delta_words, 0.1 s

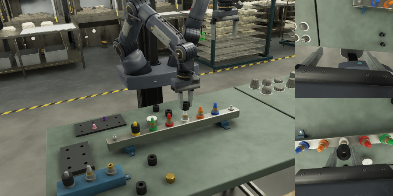R 129 470 948, -1 100 0, -94 -1 -35, 32. L 355 251 1233, 0 100 0, -94 0 -35, 110. Base. Camera 1437, -3 41 91, 100 7 0

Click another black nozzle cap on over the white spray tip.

R left 1 down 24 tipright 1 close 10 L right 0
